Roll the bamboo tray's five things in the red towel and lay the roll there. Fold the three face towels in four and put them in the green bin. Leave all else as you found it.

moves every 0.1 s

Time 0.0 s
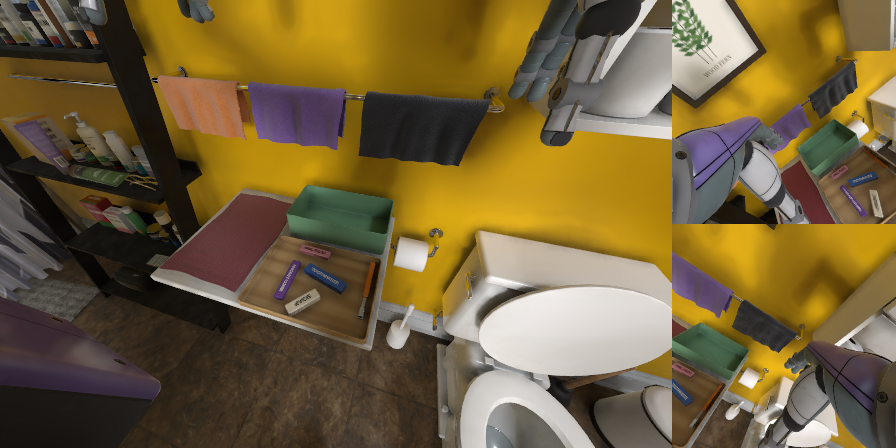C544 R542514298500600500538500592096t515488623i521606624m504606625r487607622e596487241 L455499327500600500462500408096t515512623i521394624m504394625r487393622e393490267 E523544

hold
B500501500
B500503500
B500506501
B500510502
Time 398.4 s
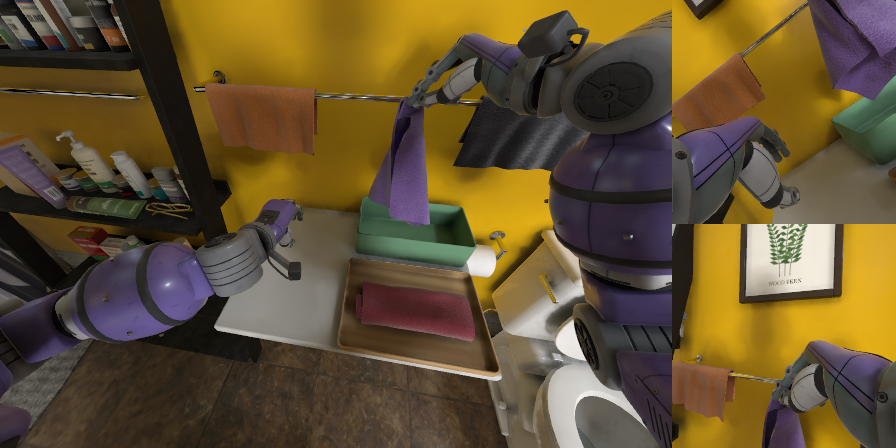C545 R532527345442566548514450586000t512546622i523544623m507562625r490543556e588570270 L476594341508587548486548414044t515483624i523424626m506424625r490460566e398572270 E509545

hold
hold
hold
hold
hold
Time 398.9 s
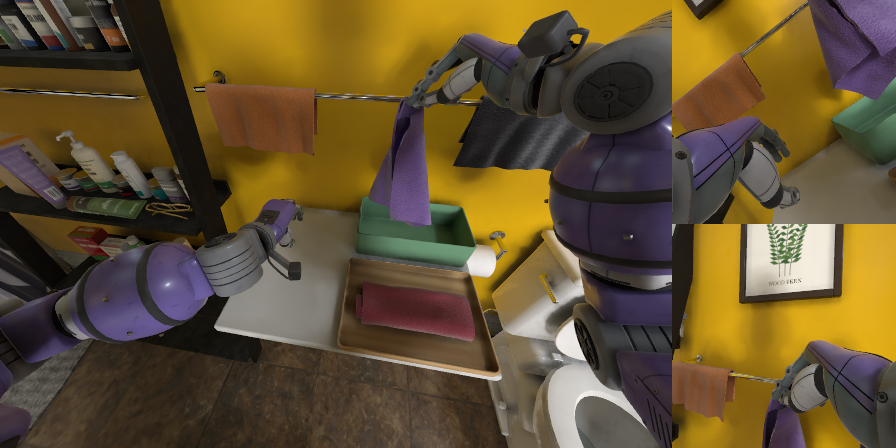C545 R532527345442566548514450586000t512546622i523544623m507562625r490543556e588570270 L476594341508587548486548414044t515483624i523424626m506424625r490460566e398572270 E509545

hold
hold
hold
hold
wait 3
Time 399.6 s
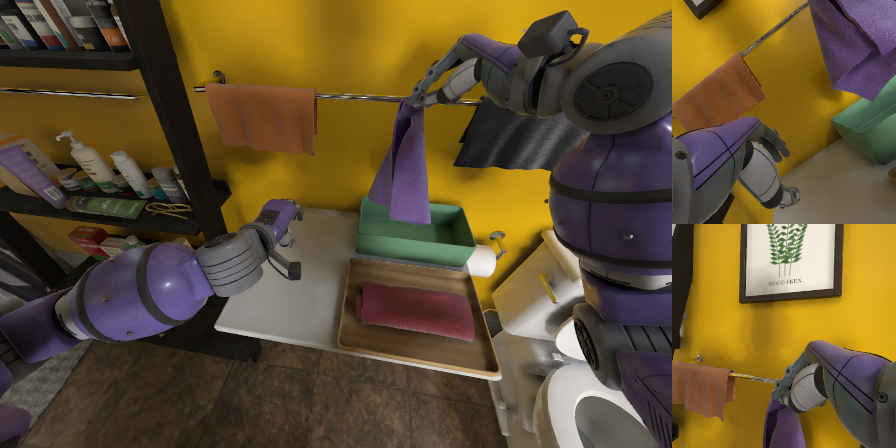C545 R532527345442566548514450586000t512546622i523544623m507562625r490543556e588570270 L476594341508587548486548414044t515483624i523424626m506424625r490460566e398572270 E509545

B499502500
B496506500
B493512500
B489518500
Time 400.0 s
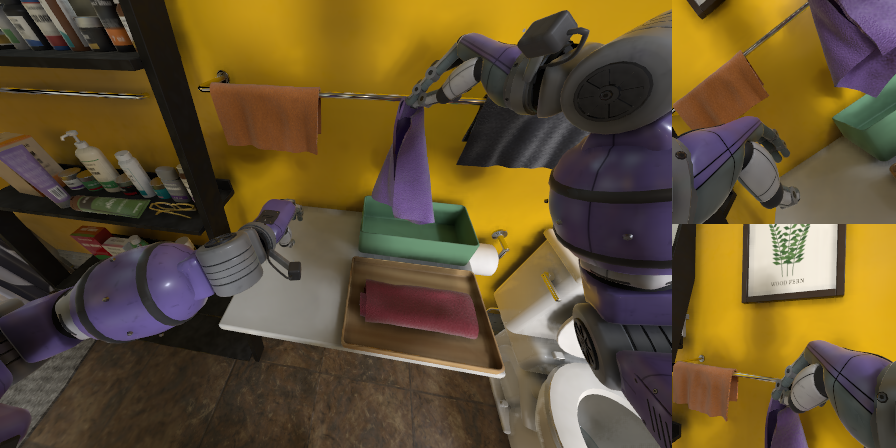C545 R532525345442566548514450586000t512546622i523544623m507562625r490543556e587568270 L476592340508588548486548414044t515483624i523424626m506424625r490460566e397570269 E509545

B486523500
B482528500
B480532500
B479534500
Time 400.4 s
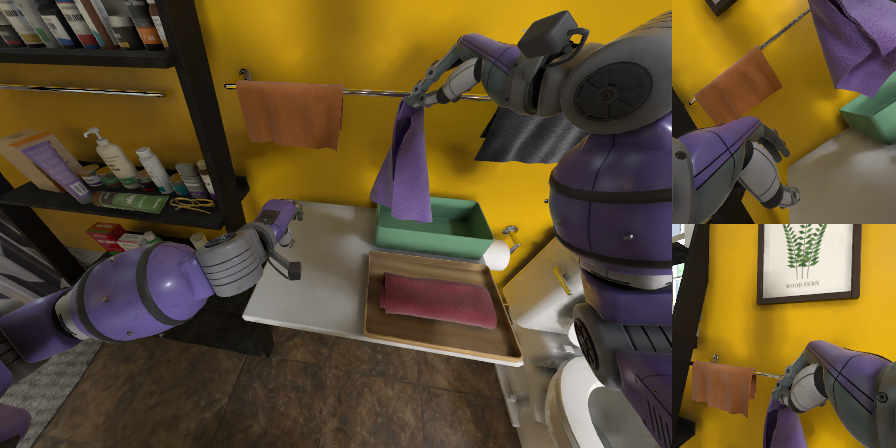C545 R528529344442566548514450586000t512546622i523544623m507562625r490543556e586571270 L472595339508587548486548414044t515483624i523424626m506424625r490460566e396573268 E509545

B478536500
B477537500
B477536500
B478535500
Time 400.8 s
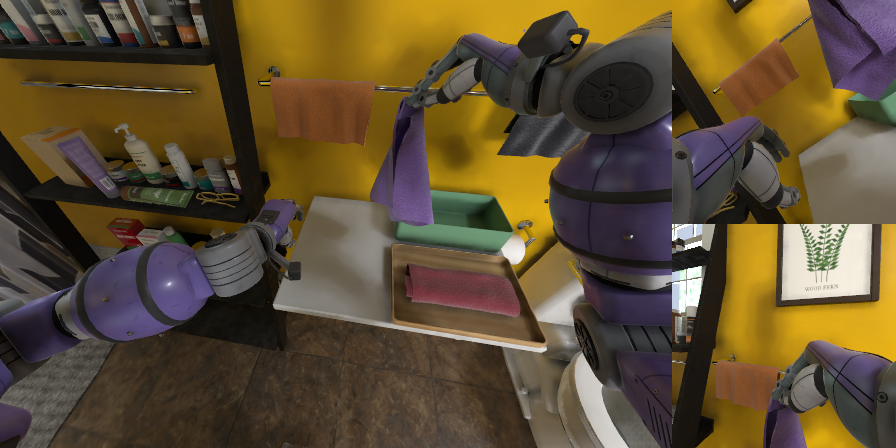C545 R526525346443566548514450586000t512546622i523544623m507562625r490543556e584567271 L471591341508587548486548414044t515483624i523424626m506424625r490460566e394569271 E509545

B480533500
B482530499
B484526499
B486521500
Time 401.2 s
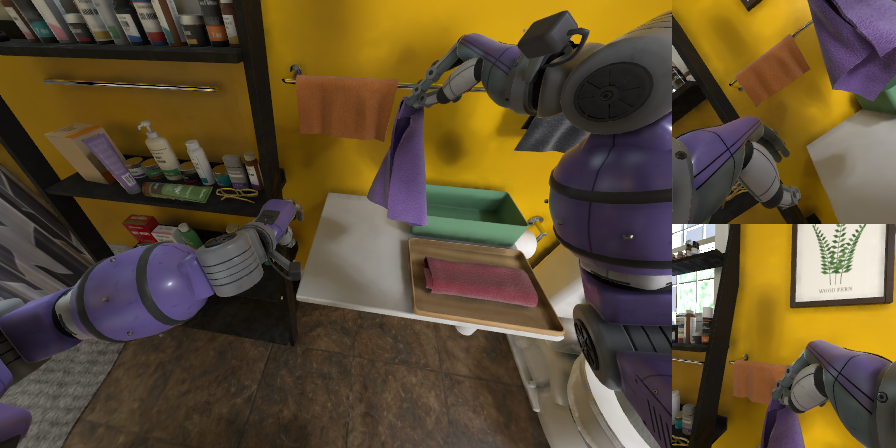C545 R530527346442566548514450586000t512546622i523544623m507562625r490543556e588569272 L475594341508587548486548414044t515483624i523424626m506424625r490460566e398572271 E509545

B490516500
B494510500
hold
hold
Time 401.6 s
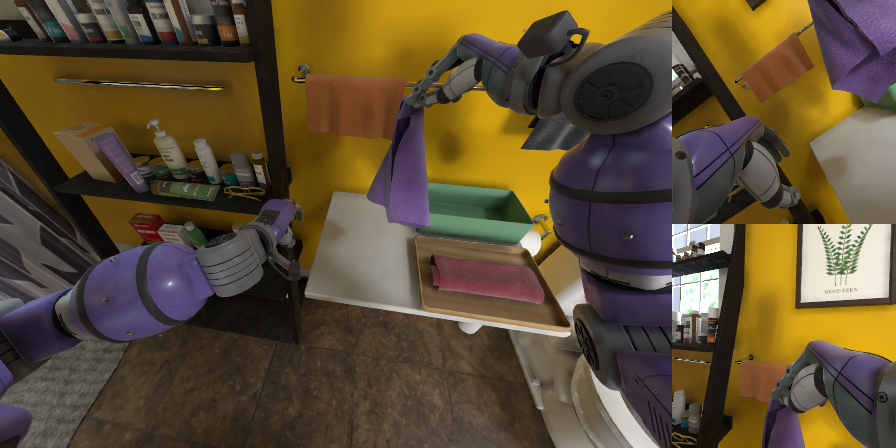C545 R529528346442566548514450586000t512546622i523544623m507562625r490543556e585571272 L473595341508587548486548414044t515483624i523424626m506424625r490460566e395573270 E509545

hold
hold
hold
hold
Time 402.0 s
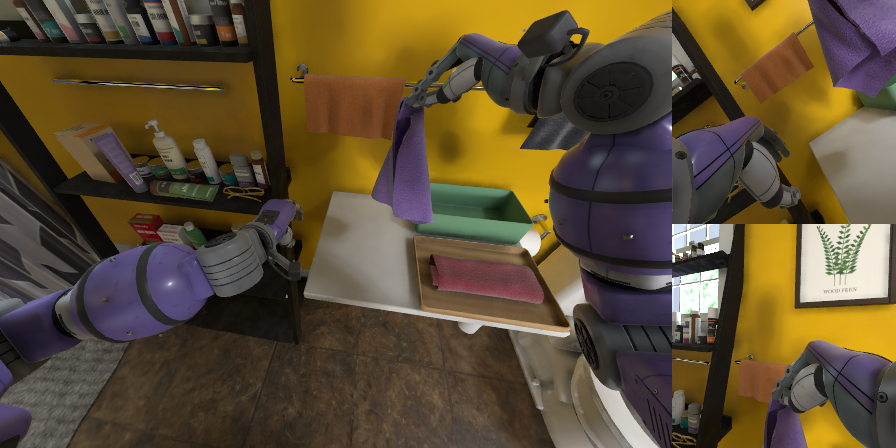C545 R528528346442566548514450586000t512546622i523544623m507562625r490543556e584571272 L473595341508587548486548414044t515483624i523424626m506424625r490460566e395573270 E509545

hold
hold
hold
hold
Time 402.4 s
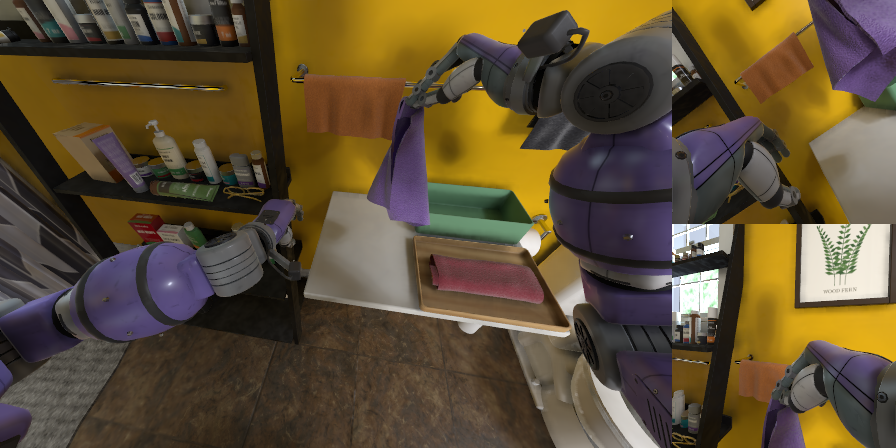C545 R528528346442566548514450586000t512546622i523544623m507562625r490543556e584571272 L473595341508587548486548414044t515483624i523424626m506424625r490460566e395573270 E509545

hold
hold
hold
hold
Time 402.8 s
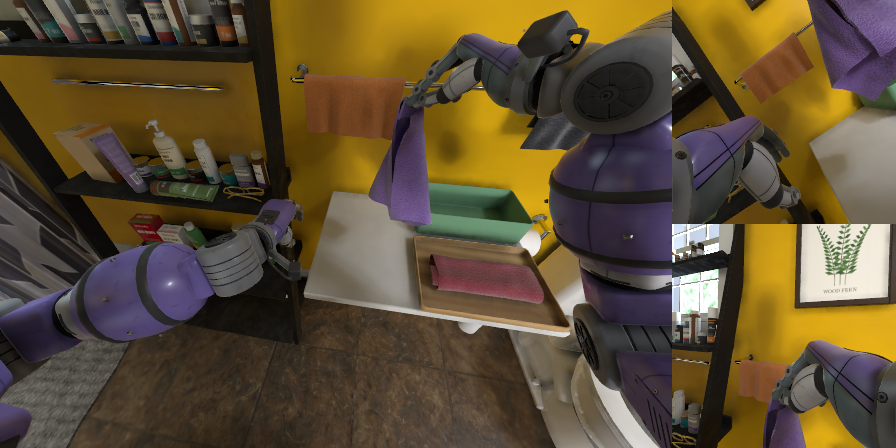C545 R528528346442566548514450586000t512546622i523544623m507562625r490543556e584571272 L473595341508587548486548414044t515483624i523424626m506424625r490460566e395573270 E509545

hold
hold
hold
hold
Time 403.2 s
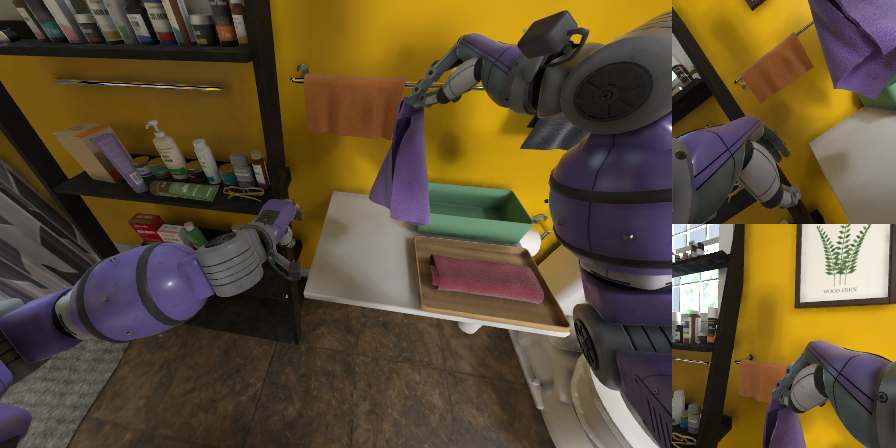C545 R528528346442566548514450586000t512546622i523544623m507562625r490543556e584571272 L473595341508587548486548414044t515483624i523424626m506424625r490460566e395573270 E509545

hold
hold
hold
hold
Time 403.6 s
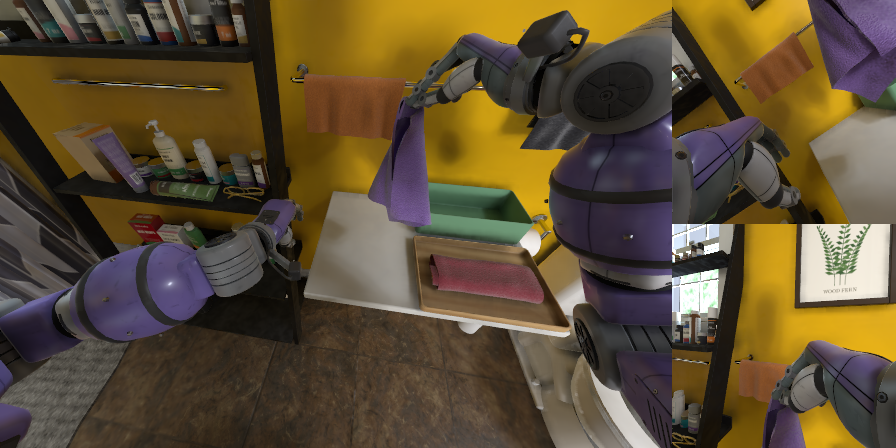C545 R528528346442566548514450586000t512546622i523544623m507562625r490543556e584571272 L473595341508587548486548414044t515483624i523424626m506424625r490460566e395573270 E509545

hold
hold
hold
hold
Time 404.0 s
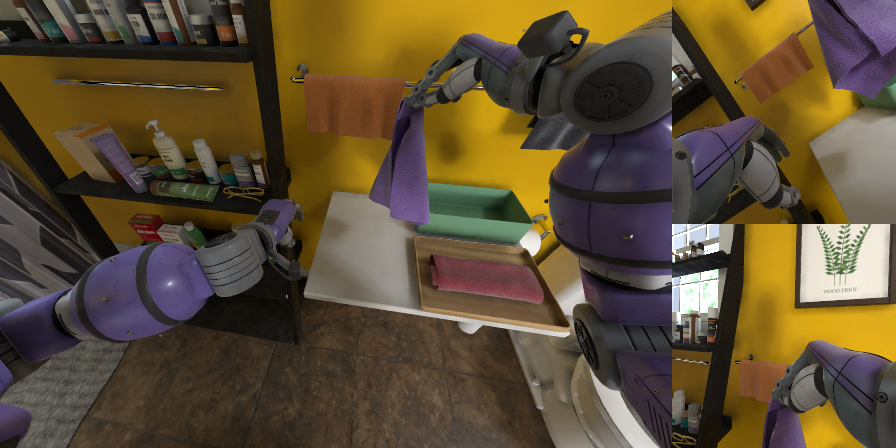C545 R528528346442566548514450586000t512546622i523544623m507562625r490543556e584571272 L473595341508587548486548414044t515483624i523424626m506424625r490460566e395573270 E509545

hold
hold
hold
hold
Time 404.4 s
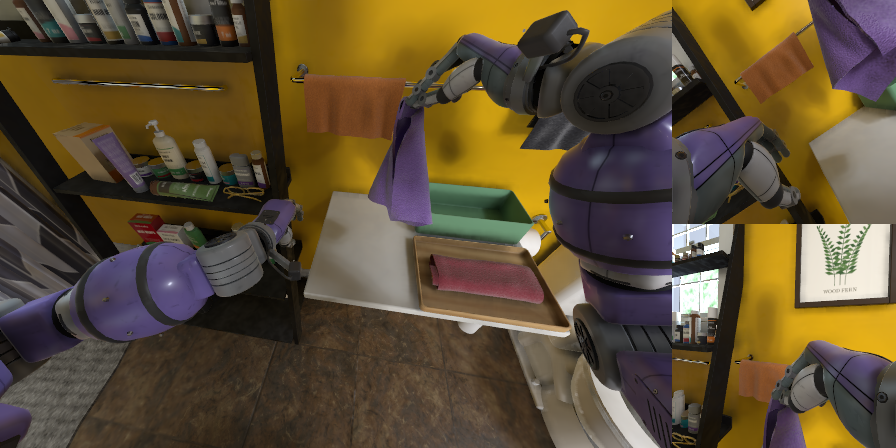C545 R528528346442566548514450586000t512546622i523544623m507562625r490543556e584571272 L473595341508587548486548414044t515483624i523424626m506424625r490460566e395573270 E509545

hold
hold
hold
hold
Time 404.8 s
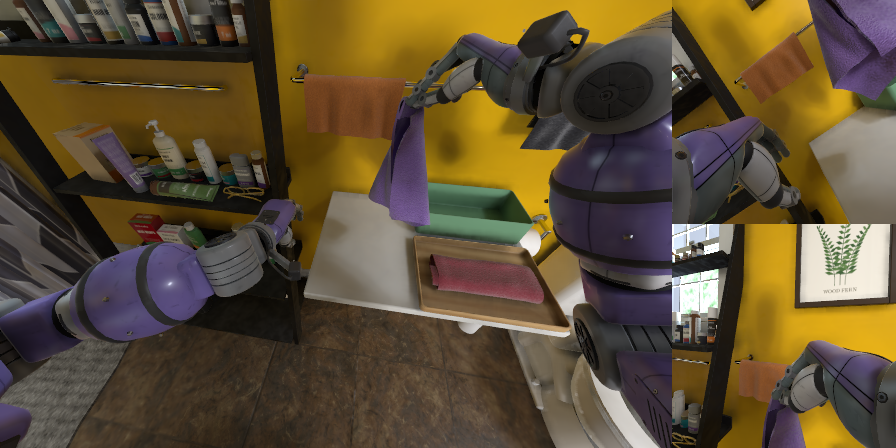C545 R528528346442566548514450586000t512546622i523544623m507562625r490543556e584571272 L473595341508587548486548414044t515483624i523424626m506424625r490460566e395573270 E509545

hold
hold
hold
hold
hold
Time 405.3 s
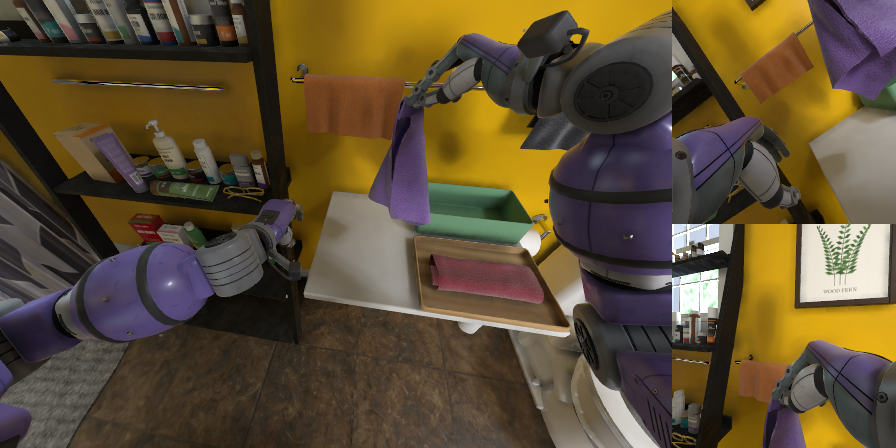C545 R528528346442566548514450586000t512546622i523544623m507562625r490543556e584571272 L473595341508587548486548414044t515483624i523424626m506424625r490460566e395573270 E509545

hold
hold
hold
hold
L500499500499501499500
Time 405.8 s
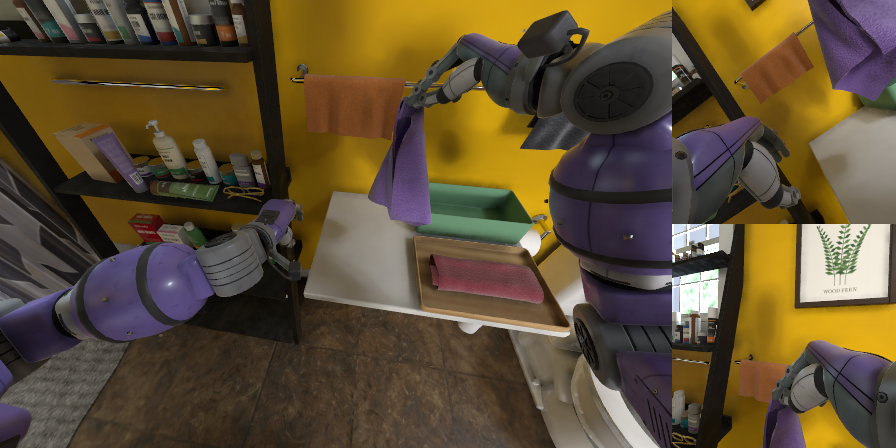C545 R528528346442566548514450586000t512546622i523544623m507562625r490543556e584571272 L473595341508587548486548414044t515483624i523424626m506424625r490460566e395573270 E509545

L501498500499502497500
L502496501498503494500
L503495501497505491500
L504494502495506488500
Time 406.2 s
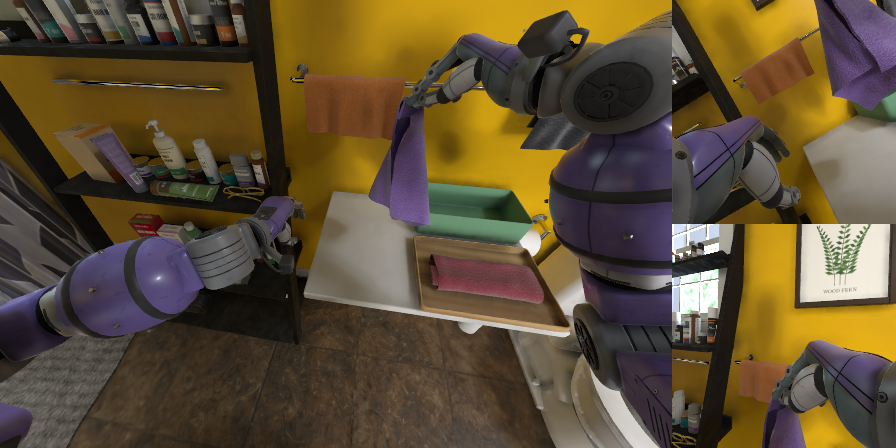C545 R528528346442566548514450586000t512546622i523544623m507562625r490543556e584571272 L474593341519588544486546413044t515483624i523424626m506424625r490460566e392571269 E509545

L504494502494507487500
L504493502494507486500
L505492501495507485500
L505493501495507485500
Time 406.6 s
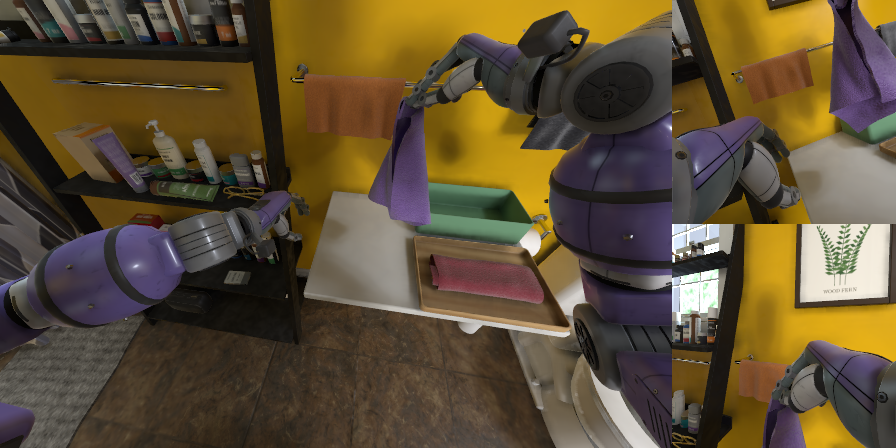C545 R528528346442566548514450586000t512546622i523544623m507562625r490543556e584571272 L477590342541585533486542410044t515483624i523424626m506424625r490460566e388566267 E509545

L505493502494507485500
L506493502494507485500
L507492502494507485500
L507493501494506485500
